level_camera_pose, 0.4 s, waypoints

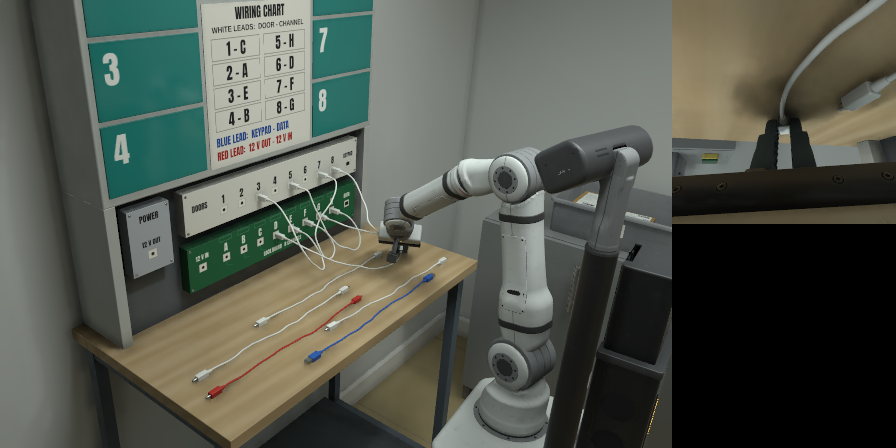R 199 757 1539, 15 74 66, -98 0 21, 12. Base. Camera 774, 1 41 91, 100 -2 0
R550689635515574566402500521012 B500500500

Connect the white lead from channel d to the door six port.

R550686634513574566402500519000
